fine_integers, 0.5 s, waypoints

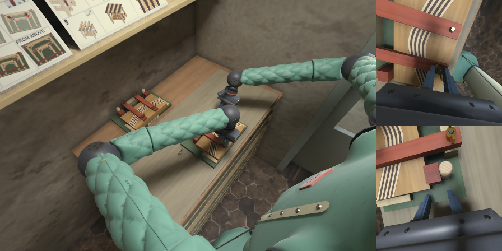R 654 -384 45, -6 37 -93, 99 16 0, 40. L 496 -211 90, 0 0 -100, -98 -19 0, 20. Base. Camera 199 224 914, 48 -36 -80, -66 -75 -5
65427,-38385,4480,-18355,-21481,-3599,3972,49566,-21129,8953,-24253,19942,-41,2025,0,0,0

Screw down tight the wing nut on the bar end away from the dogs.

65310,-38366,3405,-18397,-21501,-3540,3985,49583,-21184,8918,-21950,22460,-13,24,-4,19,5
